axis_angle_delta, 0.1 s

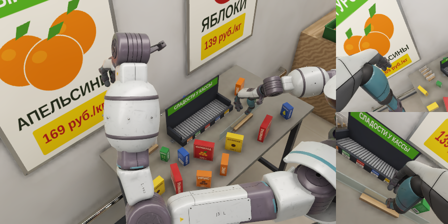R 597 -249 101, 3 1 -100, 100 5 3, 23, tips 22 37 152, 33 80 154, 9 81 154. L 603 439 661, 0 0 -100, -100 0 0, 119, tips 21 14 152, 30 -130 154, 6 -130 154. Base. Camera -105 829 1338, 55 -44 -70, -66 -75 -5

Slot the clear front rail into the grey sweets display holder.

right position: 0.0 0.0 0.1; rotation: -0.70 -0.23 -0.67 0.1; gripper: 2.7; thumb: -0.1 -0.2 0.0; index: 0.0 0.2 0.0; middle: 0.0 0.1 0.0
left position: 0.0 0.0 0.0; rotation: 0.36 -0.89 0.29 0.1
base: 0.0 0.0 0.0
